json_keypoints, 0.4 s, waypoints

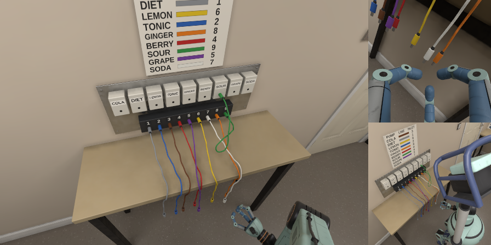R 303 -176 527, 91 42 -1, 42 -91 5, 31, tips 0 -23 133, 20 11 133, -20 12 133. Base. Camera 52 187 1515, 69 -20 -69, -28 -96 0
{"arm": {"points": [193.8, -226.7, 527.5, 292.1, -153.3, 525.3, 313.3, -199.1, 528.1], "thumb": [0.0, -23.2, 132.8], "index": [20.1, 11.2, 133.0], "middle": [-20.5, 11.8, 133.0]}, "base": [0.0, 0.0, 0.000]}

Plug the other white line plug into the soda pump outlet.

{"arm": {"points": [222.7, -203.6, 567.5, 320.7, -130.0, 563.7, 342.1, -175.9, 567.4], "thumb": [0.0, -23.4, 132.8], "index": [20.4, 12.0, 132.9], "middle": [-20.6, 12.3, 132.9]}, "base": [0.1, 0.0, 0.000]}
